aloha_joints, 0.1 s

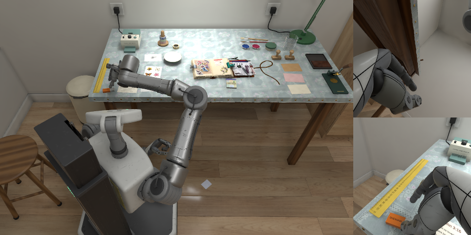R joints 121 9 -59 98 92 -52 80, 276 395 801, -42 27 -87, 53 85 0, 24, tips 14 23 135, 16 79 136, 6 47 80, -11 44 71. L joints -20 30 -30 145 156 0 -68, 330 4 518, 26 -96 11, -85 -28 -44, 2, tips 16 -37 134, 17 -64 136, 7 -47 80, -11 -44 71. Torso joints 221. Camera -190 -584 1666, 46 48 -75, 71 -70 0
[-0.344, 0.532, -0.524, 2.526, 2.728, 0.004, -1.182, 0.02, 0.016, -0.037, 0.134, 0.017, -0.064, 0.136, 0.007, -0.047, 0.080, -0.011, -0.044, 0.071, 2.117, 0.154, -1.034, 1.718, 1.601, -0.913, 1.404, 0.23, 0.014, 0.023, 0.135, 0.016, 0.079, 0.136, 0.006, 0.047, 0.080, -0.011, 0.044, 0.071, 0.221]

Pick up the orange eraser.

[-0.344, 0.532, -0.524, 2.526, 2.728, 0.004, -1.182, 0.02, 0.016, -0.037, 0.135, 0.017, -0.064, 0.136, 0.007, -0.047, 0.080, -0.011, -0.044, 0.071, 2.115, 0.158, -1.046, 1.745, 1.564, -0.896, 1.436, 0.23, 0.014, 0.022, 0.135, 0.016, 0.079, 0.136, 0.006, 0.047, 0.081, -0.011, 0.044, 0.072, 0.221]
